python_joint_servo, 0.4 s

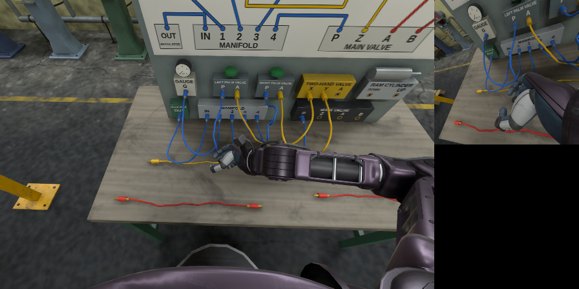R joints 56 48 -85 134 32 -52 133, 373 23 981, -14 84 -53, 89 -13 -44, 17, tips 14 19 90, 14 60 92, 5 36 63, -8 34 55, -18 33 50. Torso joints 736. Base. Head 2 56. Camera 122 -1 1445, 56 2 -83, 3 -100 0
arm.servo_j([0.978, 0.846, -1.488, 2.347, 0.556, -0.909, 2.315])
arm.gripper.move(0.017)
arm.move_thumb(0.014, 0.019, 0.090)
arm.move_index(0.014, 0.060, 0.092)
arm.move_middle(0.005, 0.036, 0.063)
arm.move_ring(-0.008, 0.034, 0.055)
arm.move_little(-0.018, 0.033, 0.050)
torso.move(0.736)
base.move(0.000, 0.000, 0.000)
head.move(0.027, 0.978)

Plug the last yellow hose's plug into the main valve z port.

arm.servo_j([0.903, 0.477, -1.598, 2.186, 0.198, -1.152, 2.267])
arm.move_thumb(0.014, 0.018, 0.091)
arm.move_index(0.014, 0.060, 0.091)
arm.move_little(-0.018, 0.033, 0.051)
